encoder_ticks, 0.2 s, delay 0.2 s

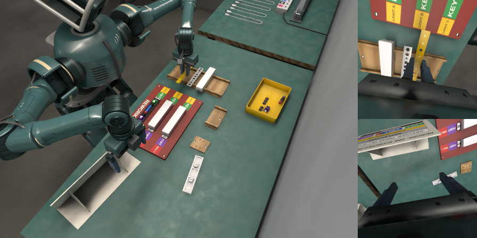R joints 116 51 -95 94 -72 104 -136, 460 -268 994, 0 0 -100, 0 100 0, 110. L joints 112 76 -111 137 -86 87 -25, 304 274 837, 0 1 -100, -100 -7 0, 17. Torso joints 258. Base. Camera 810 -506 1682, -35 50 -79, 83 56 -1
3371,2629,964,3119,1226,3230,505,110,3325,2908,786,3612,1072,3037,1764,17,258,0,0,2048

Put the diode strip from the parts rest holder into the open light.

3371,2630,964,3120,1226,3229,505,110,3294,2640,820,3588,1104,2959,1992,12,259,0,0,2048
